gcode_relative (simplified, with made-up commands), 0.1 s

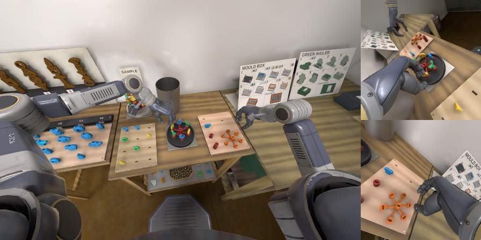R 451 -327 113, 0 1 -100, 99 13 0, 33, tips 14 23 125, 24 70 126, 7 71 125, -10 40 66, -22 39 60. L 480 50 110, 0 -1 -100, 13 99 -1, 20, tips 15 -30 124, 24 -64 125, 7 -64 125, -10 -41 64, -22 -40 58. Base. Head -3 52. Camera 110 -6 594, 62 -3 -79, -5 -100 0

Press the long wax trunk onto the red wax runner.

T1 G91 G1 X-1.3 Y2.2 Z1.9 A0.0 B0.0 C0.0 S32.4
T2 G91 G1 X-1.0 Y10.2 Z1.6 A0.0 B-0.1 C4.5 S19.4
